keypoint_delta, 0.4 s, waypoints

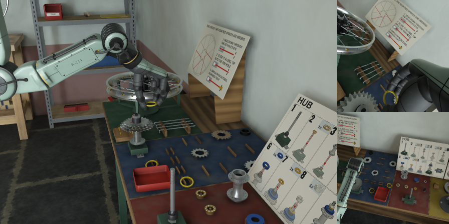R -62 395 1055, 2 100 2, 81 -3 58, 33, tips 20 28 149, 31 79 150, 8 80 150, -13 52 67. Base. Camera 586, 0 38 92, 100 1 0

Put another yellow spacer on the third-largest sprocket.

R451468507510499513484499498t501510498i499494498m500497499r500500500 B500500500
